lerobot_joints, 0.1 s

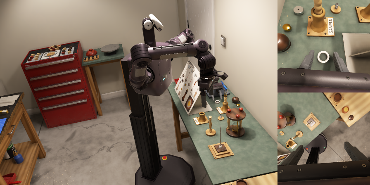R joints 153 30 -139 99 -76 49 141, 475 -226 452, 0 0 -100, 0 -100 0, 110. L joints 88 91 -141 96 -12 27 -140, 352 397 36, 34 -55 -76, -85 -53 0, 50. Torso joints 829. Base. Camera 831 -1342 1222, -49 71 -51, 86 48 -16
{"right_j1.pos": 153.4, "right_j2.pos": 30.5, "right_j3.pos": -138.7, "right_j4.pos": 98.6, "right_j5.pos": -76.5, "right_j6.pos": 49.1, "right_j7.pos": 140.6, "right_grip.pos": 100, "left_j1.pos": 87.9, "left_j2.pos": 91.1, "left_j3.pos": -141.1, "left_j4.pos": 96.4, "left_j5.pos": -12.4, "left_j6.pos": 27.4, "left_j7.pos": -140.2, "left_grip.pos": 45, "t1.pos": 828.6, "forward.pos": 0.0, "left.pos": 0.0, "turn_left.pos": 0.0}

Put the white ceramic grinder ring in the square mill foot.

{"right_j1.pos": 153.8, "right_j2.pos": 30.4, "right_j3.pos": -138.7, "right_j4.pos": 98.5, "right_j5.pos": -76.8, "right_j6.pos": 49.4, "right_j7.pos": 140.3, "right_grip.pos": 100, "left_j1.pos": 84.2, "left_j2.pos": 88.1, "left_j3.pos": -141.2, "left_j4.pos": 94.9, "left_j5.pos": -7.2, "left_j6.pos": 27.2, "left_j7.pos": -137.9, "left_grip.pos": 45, "t1.pos": 825.8, "forward.pos": -0.1, "left.pos": -0.2, "turn_left.pos": 0.0}
